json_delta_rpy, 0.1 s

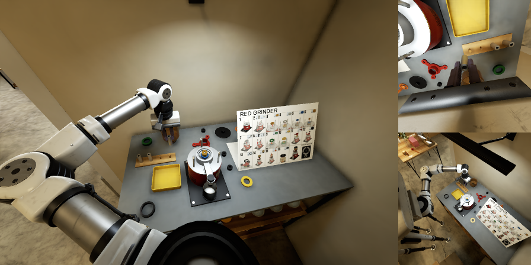R 686 169 182, -1 0 -100, -26 97 0, 17. Base. Head 4 44. Camera 252 5 633, 72 5 -69, 6 -100 0

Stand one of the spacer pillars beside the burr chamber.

{"arm": {"position": {"x": -0.8, "y": -18.9, "z": 13.2}, "grip": 0.00}}
